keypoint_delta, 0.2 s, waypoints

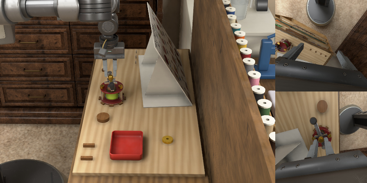R -112 899 1495, 0 100 0, -100 0 -3, 22. L -335 763 1768, 0 100 0, -22 0 98, 110. Base. Camera 1912, -1 55 83, 100 1 0

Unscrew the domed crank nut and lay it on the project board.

R500507500496499480505499520 L500500499 B500500500
